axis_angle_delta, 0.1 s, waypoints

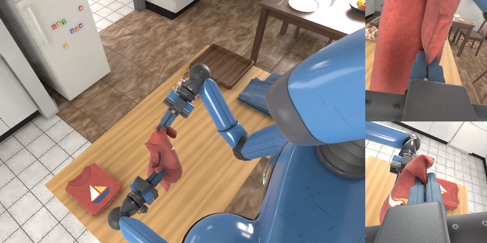R 483 -34 484, 0 90 -44, 84 24 49, 6. L 450 26 291, 5 -100 -4, -100 -5 0, 7. Base. Camera 78 299 1213, 40 -44 -80, -76 -65 -2

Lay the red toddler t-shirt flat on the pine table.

right position: -0.1 -0.6 0.0; rotation: -0.35 0.31 -0.88 3.1; gripper: 0.6
left position: 0.0 0.9 0.6; rotation: 0.81 0.06 0.59 3.4; gripper: 0.7
base: 0.0 0.0 0.0
